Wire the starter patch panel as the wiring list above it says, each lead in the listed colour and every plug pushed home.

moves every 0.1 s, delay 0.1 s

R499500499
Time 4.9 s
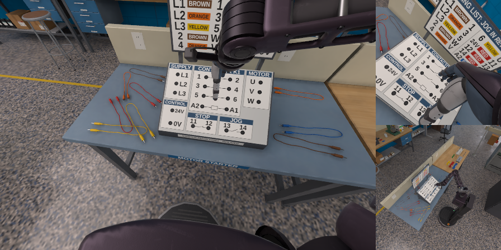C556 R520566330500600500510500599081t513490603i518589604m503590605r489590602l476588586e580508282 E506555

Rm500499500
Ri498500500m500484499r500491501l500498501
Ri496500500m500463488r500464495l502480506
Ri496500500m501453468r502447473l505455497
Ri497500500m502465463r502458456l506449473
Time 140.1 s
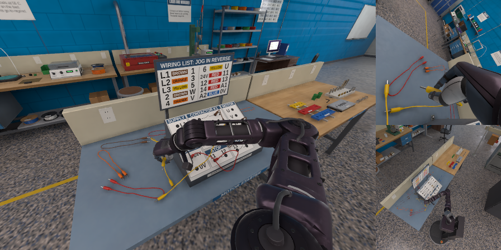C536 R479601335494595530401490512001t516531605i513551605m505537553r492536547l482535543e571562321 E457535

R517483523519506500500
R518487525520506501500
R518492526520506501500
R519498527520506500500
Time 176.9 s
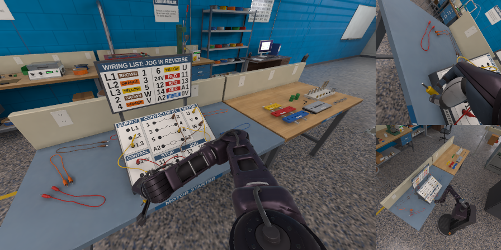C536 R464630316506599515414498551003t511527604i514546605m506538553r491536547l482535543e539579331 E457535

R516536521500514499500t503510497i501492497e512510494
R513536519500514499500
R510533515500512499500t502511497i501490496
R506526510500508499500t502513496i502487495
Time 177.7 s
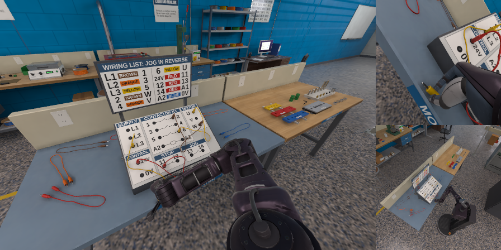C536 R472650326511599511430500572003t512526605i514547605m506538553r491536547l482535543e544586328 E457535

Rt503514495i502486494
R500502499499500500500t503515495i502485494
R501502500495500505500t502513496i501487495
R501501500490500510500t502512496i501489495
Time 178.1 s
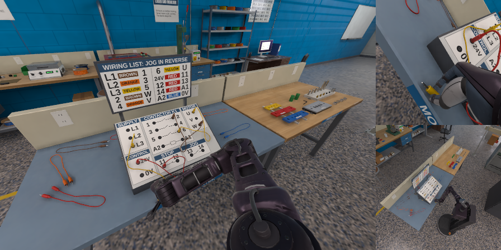C536 R472650326511599510431500572003t512527604i515546605m506538553r491536547l482535543e544586328 E457535

R502501501488500513500t502510497i501491496
R502501501487499514500t502509498i501492497
R502501501487499514500t503508498i501493498m500500501
R502502501487500514500t502507498i501494498r500499501
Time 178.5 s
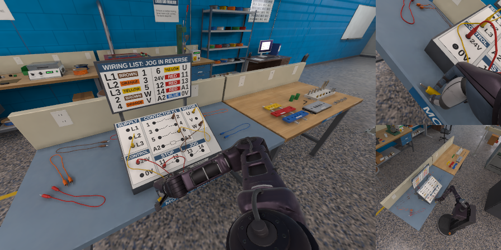C536 R472650326493600493430500572004t512526604i514547605m506538553r491536547l482535543e552583327 E457535

R502502501487500513500i501494498m500499502l501499501
R502502501487500513500t502506498r500499502
R501502501487500514500t502505499i501494498m500500502l500499501
R501502501487500514500t501505499l500500501
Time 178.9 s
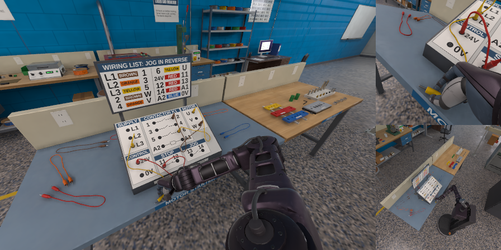C536 R472651326475594476430500572003t513526604i514547605m506537555r491535549l482534544e559581324 E457535

R501502501487500514500r500500501l500500501
R501503501487500514500m500500501
R501503500487500514500
R501503500488500513500t500505499r500500501l501500501
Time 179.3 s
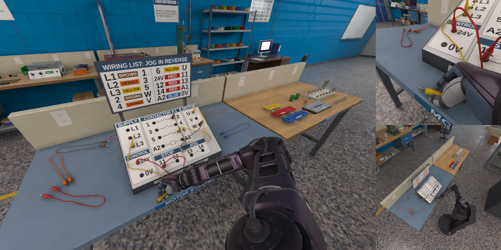C536 R472651327458581460430500572004t513526604i514547605m506537556r491535550l482534545e563580323 E457535

R500502500492500508500
R499501499496500504500i501495498
R499501499499500501500
R499501499
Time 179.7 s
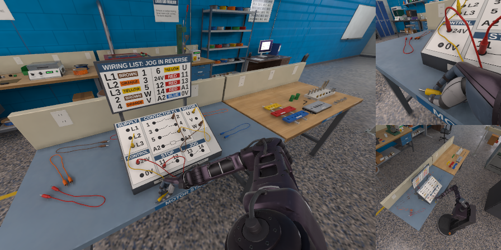C536 R473651327450572452431500572004t514526604i514548605m506537556r492535551l482534546e563581322 E457535

hold
R498494500502499500500t499510498i501490497m500499501
R498482501505499499500t501517494i503483493m500499500r500500499
R498472503510498498500t501518494i503482493m500500498r500500498l500500498
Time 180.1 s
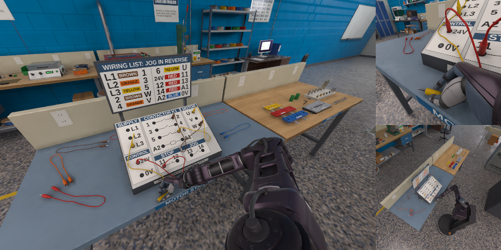C536 R472650327451573453430499571003t513527604i513547605m506537557r492535551l482534546e563580322 E457535

R499470504515498497500t501512497i502488496
R498472504518497496500t501509497i502490496m500500498r500501498
R498473505519497495500i502490496m500501498r500501498l500501499
R498473506519497496500
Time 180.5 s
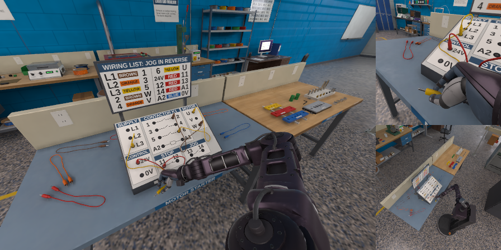C536 R472638329456584468428488568003t512527605i514547605m506537554r492535548l482534544e567575322 E457535

R498474506519497496500l500501499
R498475507519497496500
R498474507519497496500
R498475507519497496500
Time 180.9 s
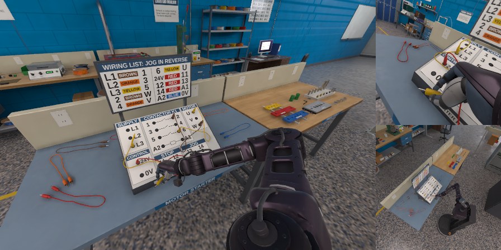C536 R472628333462592491424474560003t512526604i514547605m506538553r492536547l482535543e569571321 E457535

R498476507519497495500
R498476508519497496500
R498476508518497496500
R498476508519497496500
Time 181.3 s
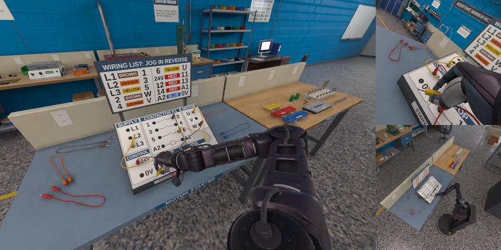C536 R472618337467593514420464548003t512526604i514547605m506538553r492536547l482535543e570568321 E457535

R498476508519497495500
R498477509519497495500
R498477509519497496500
R498478510519497496500
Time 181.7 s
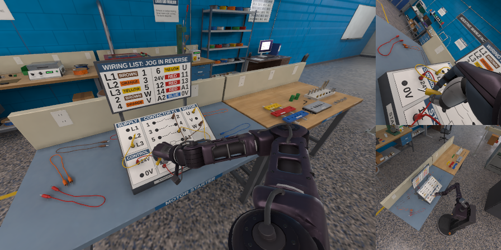C536 R471609342472588537416459534003t512526604i514547605m506538553r492536547l482535543e570567322 E457535

R498479511519497496500e499493502
R497480512519496496500e499494501
R498480514519497496500
R498483516518497495500t502511497i501490496
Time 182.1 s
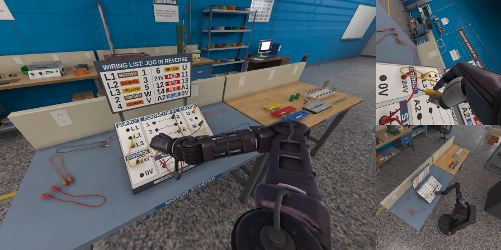C536 R471600348474577558412456518003t512526604i514547605m506538553r492536547l482535543e569565322 E457535

R498484518519497496500t502510497i501491497
R498488519519497496500t502511497i502490496
R498493521519497496500
R497499523519497496500t501510497
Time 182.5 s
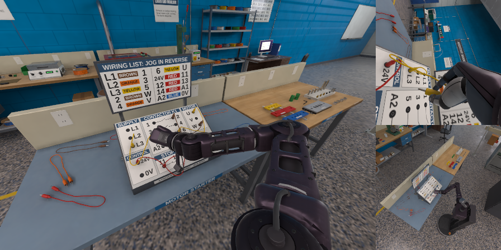C536 R470593356475561575409458503003t513527604i514547605m506538553r492536547l482535543e569565322 E457535

R497505523519497496500t502511497
R497510523519497496500t501510497i500491497
R498513522519497496500
R497515521519497496500t502510497
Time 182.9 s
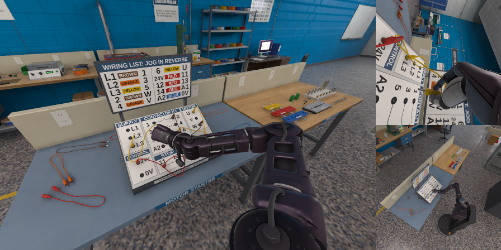C536 R469595366474540588407464489003t512527604i514547605m506538553r492536547l482535543e567567323 E457535

R497516520519497496500
R496518518519497495500
R496519517519497495500
R495520515517498496500
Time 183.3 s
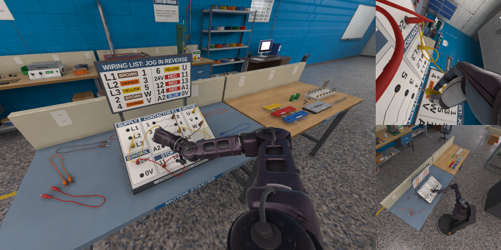C536 R468602375472517594406475476003t513527604i513547606m506538553r492536547l482535543e563572324 E457535

R494521514514498497500e484516504
R495518510509498498500e486511504
R497509505
R499501500501500500500
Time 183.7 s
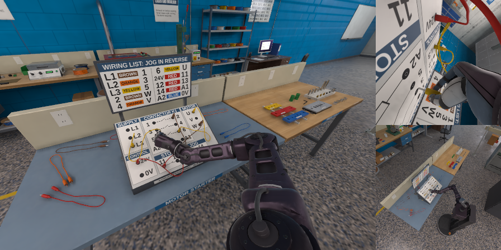C536 R466609380469502595406483470003t513527604i513547606m506538553r492536547l482535543e558578326 E457535

hold
Rt500510497i502489496
hold
hold
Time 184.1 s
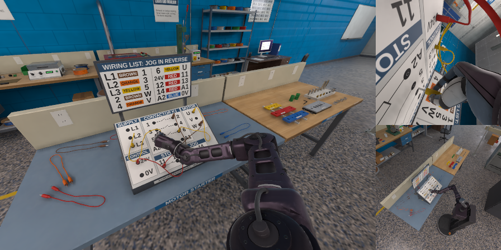C536 R466609380469502595406483470003t513527604i514547606m506538553r492536547l482535543e557579326 E457535

R500500497
R500501496
R500502497
R499502499
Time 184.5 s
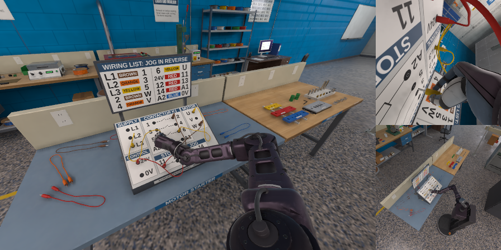C536 R466609380469502595406483470003t512527604i514547606m506538553r492536547l482535543e557579326 E457535

R498503501
R498504502
R498505502
R498505501
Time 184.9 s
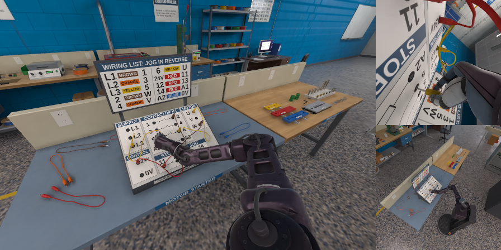C536 R465611380469502595406483470003t512527604i514547606m506538553r492536547l482535543e556580326 E457535

hold
hold
hold
R499501501
R499502502
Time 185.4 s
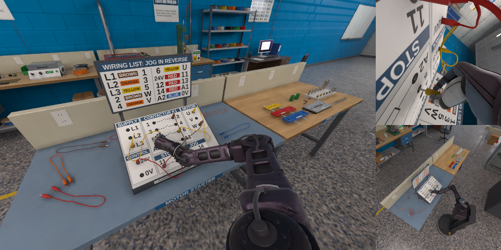C536 R465612381469502595406483470003t512527604i514547606m506538553r492536547l482535543e555581326 E457535

R499503502
R499504501
R499505502t502511497i502487495
R498505502t503513496i503485494
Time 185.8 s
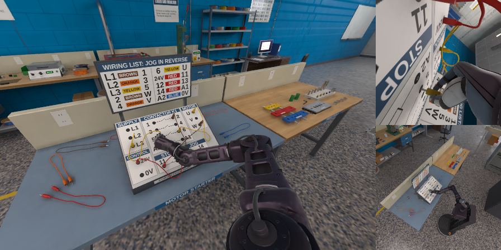C536 R465613382469502595406482470003t511527604i514547606m506538553r492536547l482535543e554581327 E457535

R499505502t504515495i503483493
R499504502t505517494i503481491
Rt505519494i501479490
Rt505520493i502479489
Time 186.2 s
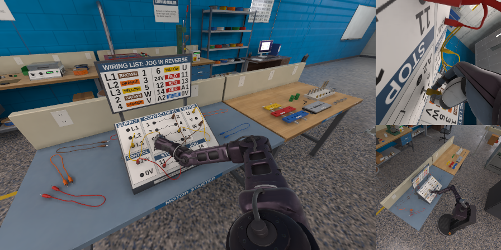C536 R464614382469502595406482470002t511528604i516547606m506538553r492536547l482535543e554582327 E457535

Ri503479490
hold
hold
R500500499t503510497i502489496
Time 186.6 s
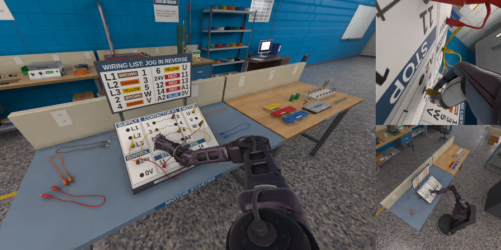C536 R464614382469502595406483470002t511528604i514546605m506538553r492536547l482535543e554582327 E457535

R500499499t500501500i500499500
R500498499t500498500i500502500
R500497498499500500500t500496500i499503500
R501492497493499498500t501492499i499510499m500500502r500500501l500500501
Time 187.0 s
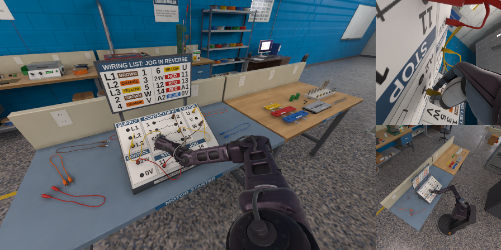C536 R465614382469502595406483470005t511525605i514548606m506538553r492536547l482535543e554582326 E457535

R503488496486498496500t501492500i499511499m500499503l500498502
R504485495483498495500t501497500i499508500m500499506r500498505l501498505
R504485495482498495500t501500500r500499503l500499503
R504488496481497495500m499500505
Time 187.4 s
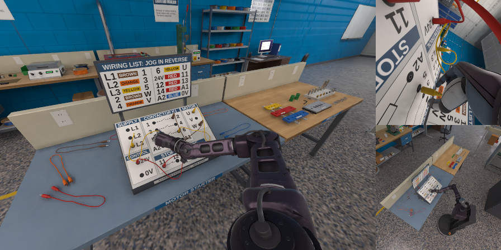C536 R466610381468521592406482472017t512519604i513559605m506537558r492535551l482533546e558576326 E457535

R504492498481497495500m499500502r500499503l500500501
R504495500481497495500i500499500m500500502
R504497501481497496500l500500501
R504498501481497496500r500500502l500500501
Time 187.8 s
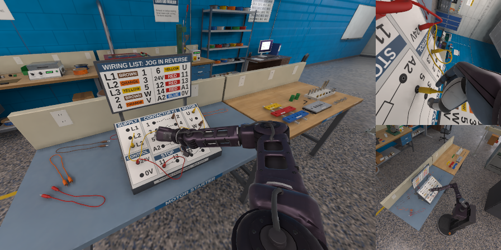C536 R468608380467547582406482472016t512520604i512559606m505537561r492533554l482533548e561568326 E457535

R504499502482498495500m500500501l500500501
R504498503483498495500l501499502
R504498503485499496500
R503500503490499498500
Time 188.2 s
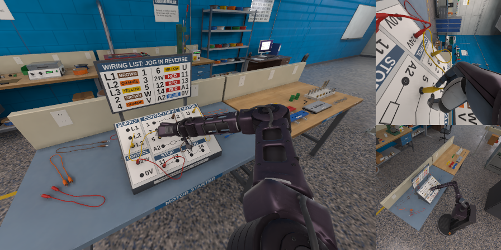C536 R470609381468567566405481473016t512520604i513559606m506537562r492534555l482533549e558556328 E457535

R502503502
R500507503
R498509504
R497512506
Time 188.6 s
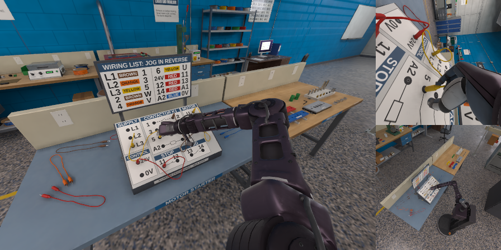C536 R470610382468572562406480474016t512520604i512558605m506537562r492534555l482533550e555552330 E457535

R496515508
R497515508500501498500m499500500
R498511507
R500506503i501500500
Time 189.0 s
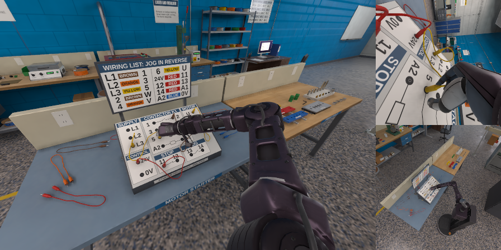C536 R469612384467571562406480473016t512520604i512559605m505537562r492534555l482533550e553555332 E457535

R501502502i501499500m500499500
R500500500
R498498498
R493497496
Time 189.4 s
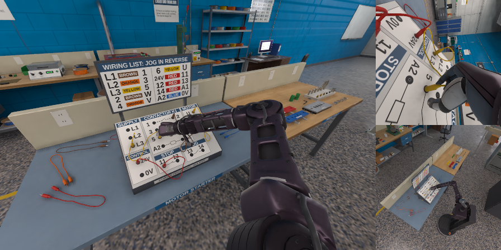C536 R470611383468572562405481474016t512520604i513560605m505536563r492534555l482533550e554553330 E457535

R488496495i500498500
R490497496i500499500
hold
Ri499501500
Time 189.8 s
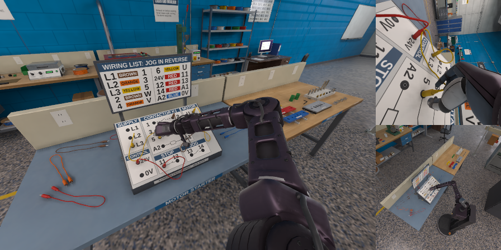C536 R466610381469572562405481474015t512520604i513558605m505536562r492534555l482533550e552552330 E457535

hold
Rm500501500
R500492494500499500500
R500479486501497500500
R499473481501495499500
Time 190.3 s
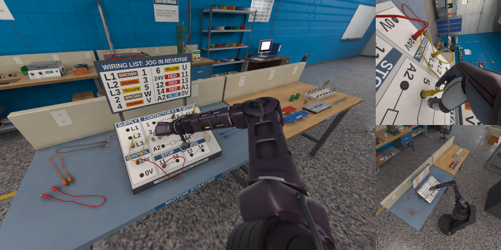C536 R466610381469572562405481474016t512520604i512559605m505537562r492534555l482533550e552551330 E457535

R495477480502493498500
R491482482502492497500
R490485483502492497500
R488485482502491497500
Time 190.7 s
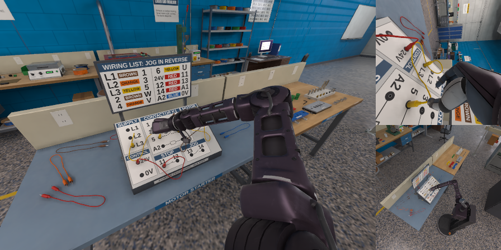C536 R464600374464571561408483465016t512520604i512559605m505537562r492534555l482533550e554543329 E457535

R478484475503487496500e492492501
R468484468504483495500
R462492464505481495500
R460501464505481495500
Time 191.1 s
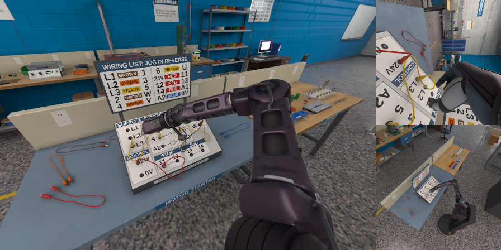C536 R456594364458570557415490449016t512520604i512559605m505537562r492534555l482533550e550539329 E457535

R461512465505481495500
R463520467504481495500
R465526468504481495500
R467529470505481495500
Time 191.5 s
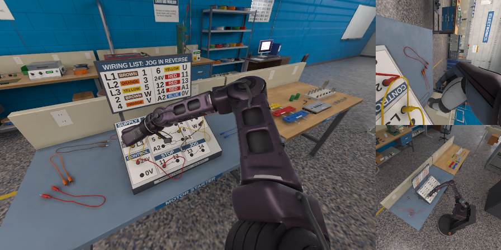C536 R441598350449570549431500428016t512520604i512559605m505537562r492534555l482533550e537539332 E457535

R470527472505482496500
R474523476503485497500
R484513485502492498500
R495504493501497499500
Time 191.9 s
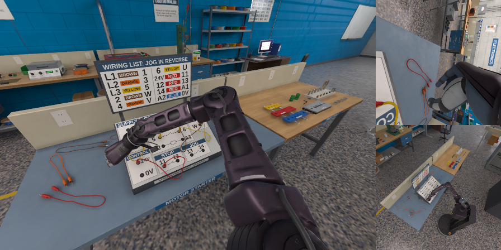C536 R428609339442571540451509413016t512520604i512559605m505537562r492534555l482533550e523547334 E457535

hold
hold
hold
R499500499
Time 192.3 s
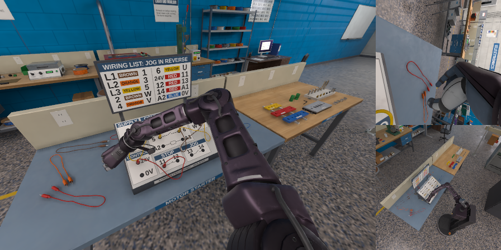C536 R427610337441571539454510412016t512520604i512559605m505537562r492534555l482533550e521547334 E457535

B501501500
B506505500
B514512500
B524520500
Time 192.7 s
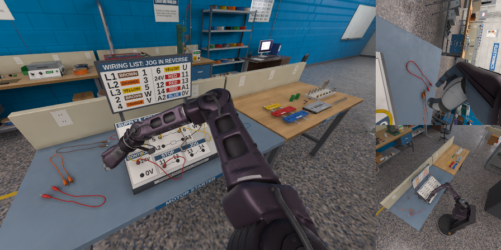C536 R426610337441571539454510412016t512520604i512559605m505537562r492534555l482533550e520547334 E457535

B534527500
B542533500
B548538500
B551542500
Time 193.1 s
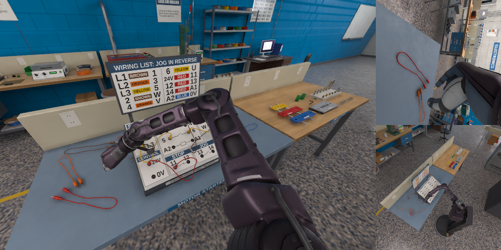C536 R426610337441571539454510412016t512520604i512559605m505537562r492534555l482533550e519547334 E457535

B553543500
B552543500
B550541500
B546538499
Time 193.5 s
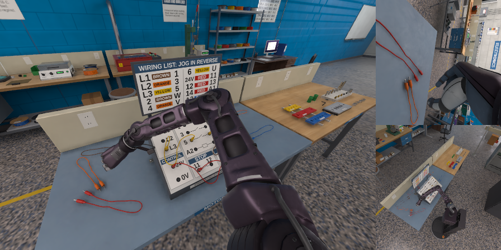C536 R427610337441571539454510412016t512520604i512559605m505537562r492534555l482533550e521547334 E457535

B540532499
B533526500
B524519501
B514512500
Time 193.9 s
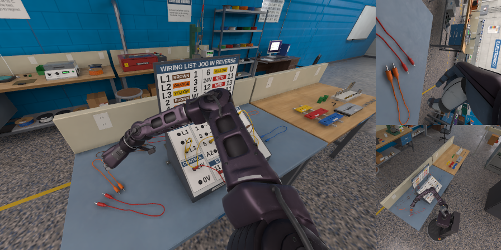C536 R427610337442571539453510412016t512520604i512559605m505537562r492534555l482533550e522547334 E457535

hold
hold
hold
hold
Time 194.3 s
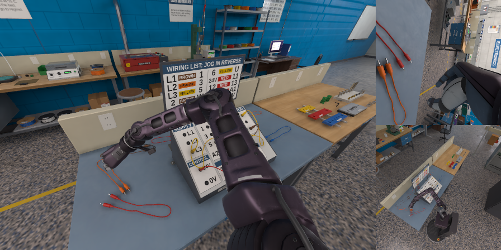C536 R427610337441571539453510412016t512520604i512559605m505537562r492534555l482533550e522547334 E457535

hold
hold
hold
hold
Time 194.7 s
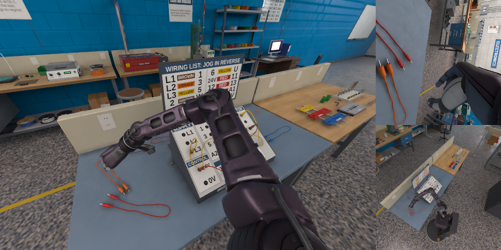C536 R427610337441571539454510412016t512520604i512559605m505537562r492534555l482533550e521547334 E457535

R498511491499498501500
R494525484499497503500
R492538479498495504500
R492544478498494505500
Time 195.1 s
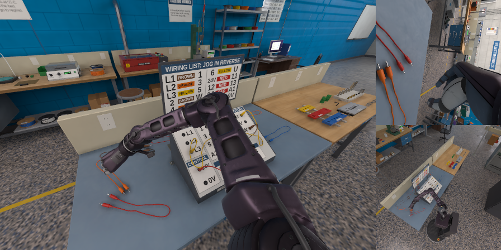C536 R425615335439571537455508411016t512520604i512559605m505537562r492534555l482533550e519551334 E457535

R493548479497494505500
R494546483497495505500
R496541488498496504500
R498532494499497503500
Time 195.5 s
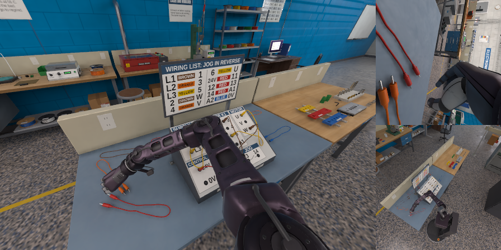C536 R422634327432568529462502407016t512520604i512559605m505537562r492534555l482533550e518571333 E457535

R500519497
hold
hold
hold
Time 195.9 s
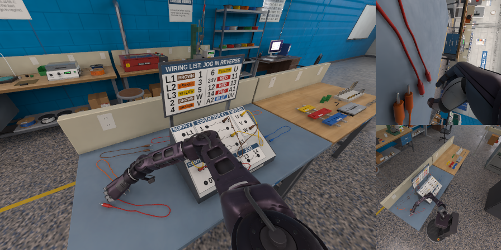C536 R422643325430566526465500406016t512520604i512559605m505537562r492534555l482533550e517581331 E457535

R499506499498500500500t501502500i501497500
R498513499496501500500t501507499i501492499m500500498r500500498l500501499
R498516499496501500500t500502500i500497500m500500501r500501500l500501500
R499513499t500506499i500494498m500500499r500500499l500500499
